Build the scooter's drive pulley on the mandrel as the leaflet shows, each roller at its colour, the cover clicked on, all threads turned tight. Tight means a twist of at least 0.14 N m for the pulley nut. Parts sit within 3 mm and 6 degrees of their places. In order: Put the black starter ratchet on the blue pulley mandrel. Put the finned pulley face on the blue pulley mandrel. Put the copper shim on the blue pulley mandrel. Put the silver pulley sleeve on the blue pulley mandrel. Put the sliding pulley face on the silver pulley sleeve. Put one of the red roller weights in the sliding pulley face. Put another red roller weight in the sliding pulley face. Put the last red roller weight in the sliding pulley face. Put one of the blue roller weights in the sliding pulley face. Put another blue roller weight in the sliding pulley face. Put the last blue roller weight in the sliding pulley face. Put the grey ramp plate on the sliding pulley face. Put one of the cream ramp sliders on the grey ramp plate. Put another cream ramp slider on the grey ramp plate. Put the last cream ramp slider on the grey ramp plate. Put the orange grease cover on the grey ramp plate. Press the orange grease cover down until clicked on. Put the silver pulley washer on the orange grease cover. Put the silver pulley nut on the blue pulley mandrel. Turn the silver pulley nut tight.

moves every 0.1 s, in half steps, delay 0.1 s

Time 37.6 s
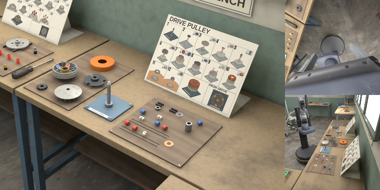C533 R348666578501600500520500402110e264610589

hold
B501499501
B504495504
B509490508
B513484511
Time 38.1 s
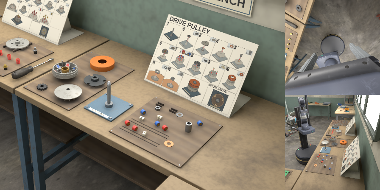C533 R350666578501600500521500402110e266610588

B517480515
B521475519
B525471523
B529466526
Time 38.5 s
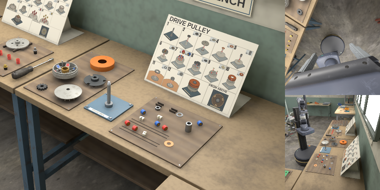C533 R361666575501600500527500404110e277610580

B532463528
B536459532
B538456534
B541453536
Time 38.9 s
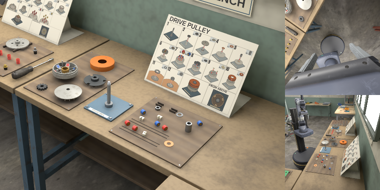C533 R381666572501600500536500407110e296610569

B543451538
B545449540
B547447542
B548446543
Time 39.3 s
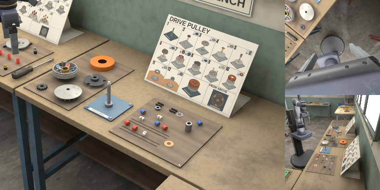C533 R402666571501600500545500411110e315610561

B547446542
R500500500 B548444543
B549445543
B548447541
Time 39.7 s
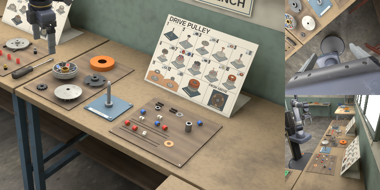C533 R432667573500600500558500418110e350610549

B547448541
B545449540
B543451538
B542453536
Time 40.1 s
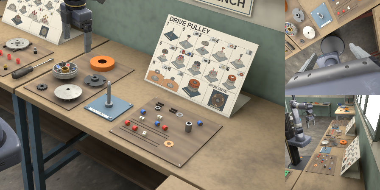C533 R456666578501600500567500426110e378610544

B539457534
B536459532
B531463528
B528467525
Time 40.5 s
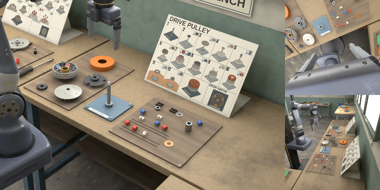C533 R476667583500600500574500433110e401610543

B525471523
B521476519
B517480515
B512484511
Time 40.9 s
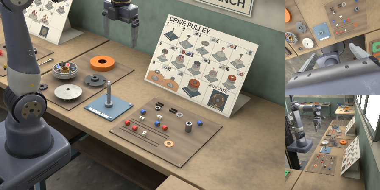C533 R487666588500600501578500437110e415610544

B508489507
B504494504
hold
hold
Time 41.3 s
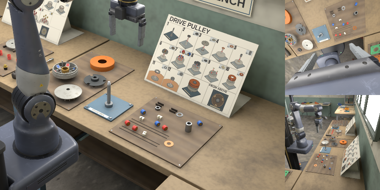C533 R490666589500600501579500438110e418610543

hold
hold
R498500501500500500460
R493502504500498500460
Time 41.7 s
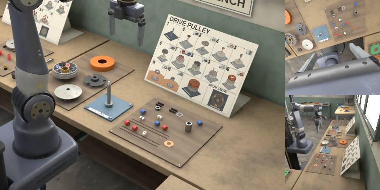C533 R490666589500600501579500438110e418610543

R485506508498496501460
R467516520495490503460
R444530534494484505500
R419544549490476505500
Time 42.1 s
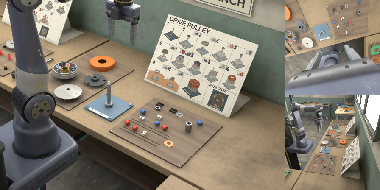C533 R483670593498600498583500444071e417610543

R400558558488470507500
R387572567485466508500
R384580570485466508500
R379586573483464508500
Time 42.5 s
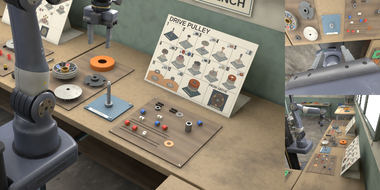C533 R460685607495599486594499466058e419610545

R379586571484464506500
R379588573484464504500
R381586572484464504500
R381588572482464503500
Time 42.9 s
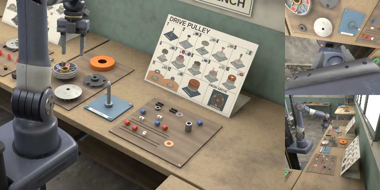C533 R434703622499596472600499493058e421613564

R383588572483466501500
R389590567485468500500
R403588559487472500500
R429588544491478502500
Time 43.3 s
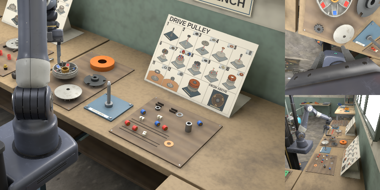C533 R411722636508592461599499517058e413623589

R452586530494486500500
R475578516498494501500
R490568507500498500500
R497548503
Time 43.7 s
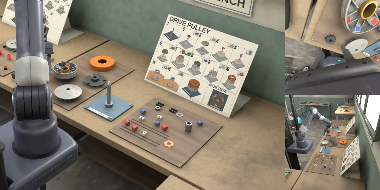C533 R404738640510590459597500524058e408632601

R499532502
R499520502
R498514499
R498508501
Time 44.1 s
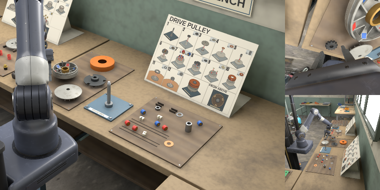C533 R404743640510591459597500524058e408634603

hold
hold
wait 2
R498514499
R498524501
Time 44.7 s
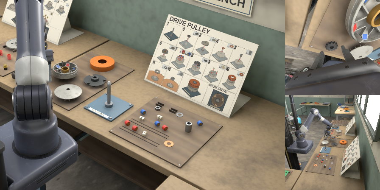C533 R404745640510591459597500524058e408634604

R498524501499500502500
R498518501
R498512499
hold
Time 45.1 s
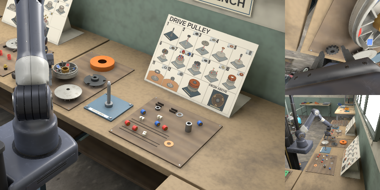C533 R404749640509591459597501524058e408636606

hold
R499500502500500500479
hold
hold
hold
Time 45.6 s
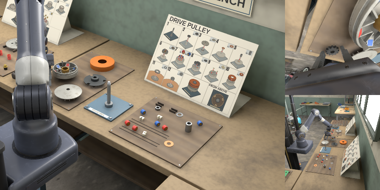C533 R404749640509591459597501524044e408636606

hold
hold
R498502499501500498492
hold
hold
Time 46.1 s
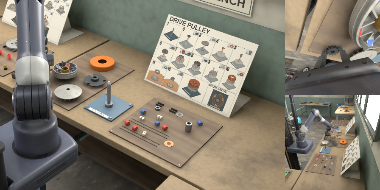C533 R404749640510591459597500524042e408636606

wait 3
R498500499
R498498499
R498490501
R502480501
R514468496
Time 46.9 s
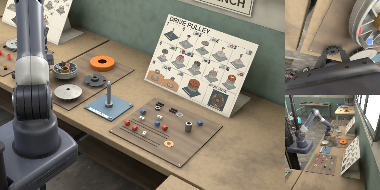C533 R404747640510591459597500524042e408635605

R531456488
R557446477500502500500
R580440467498504499500
R602434459498504499500
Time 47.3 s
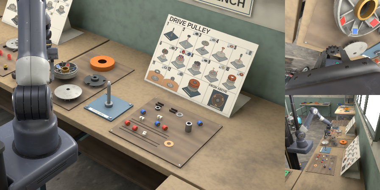C533 R414737636509591459597500523042e415627596

R616432453500504500500
R623436449500506500500
R623444449
R625454449498504499500
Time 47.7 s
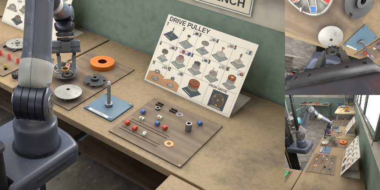C533 R436724627507591459598501519042e423621585

R625464449499504498500
R613476454499504498500
R595486461498504499500
R573496471
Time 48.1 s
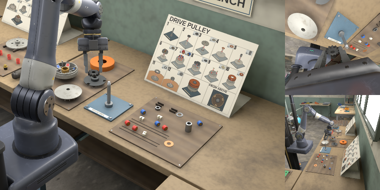C533 R465716615506591459599501516042e433617575

R549504481499502498500
R523506492
R507506498
R499508502
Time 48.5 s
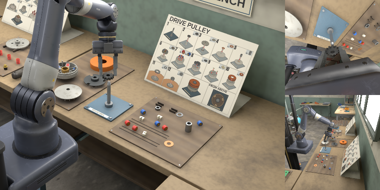C533 R475716612506591458599501514042e436618575

R498512501
R498512501
R498508501
R498506501
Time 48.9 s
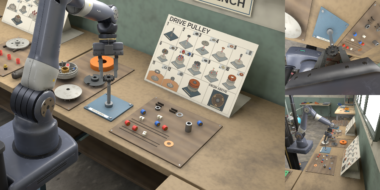C533 R475718612506591458599500514042e436618576

R498504499
hold
hold
R498500501
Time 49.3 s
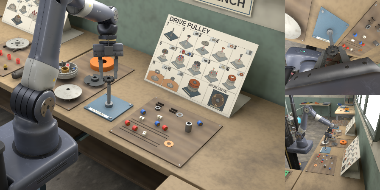C533 R475719612506591458599500514042e436619576

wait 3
R500510500
R500518500
R500522500
R498524499
R498530501
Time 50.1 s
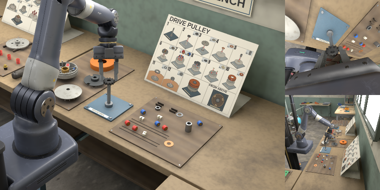C533 R475722612506590458599500514042e437619578

R498538501
R498556501
R498570499502500501500
R498570499
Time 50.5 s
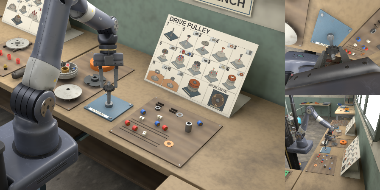C533 R475733612506591458599500514042e441623584

R498558501
R498538501
R498524499
R498510499
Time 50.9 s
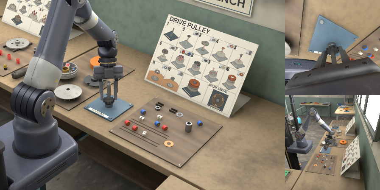C533 R475744612505591458599501514042e444627589

hold
R498502501
hold
R498500501
hold
R498500499
hold
R498500499500500500516
hold
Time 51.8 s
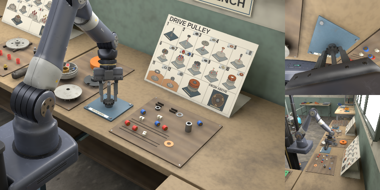C533 R475745612505591459599501514042e444627589

hold
hold
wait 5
R498502501
hold
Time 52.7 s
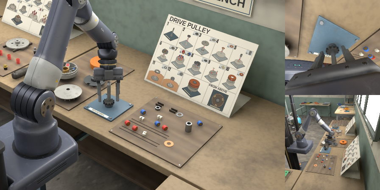C533 R475745612505591459599501514058e444627589

hold
R498496499
R498488499
R498470501
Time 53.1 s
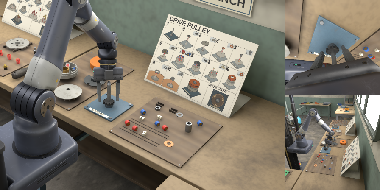C533 R475744611505591459599501514058e444627588

R498450501500500500540
R498428501500500500540
R493414502500502500540
R480412511504506499539
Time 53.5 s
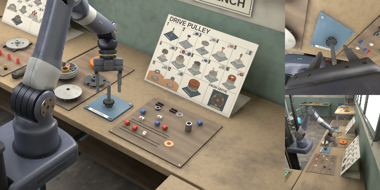C533 R474729612505591459599501514081e439621581

R463422520510512501500
R439442532518522501500
R416466544525530499500
R399486554532536499500
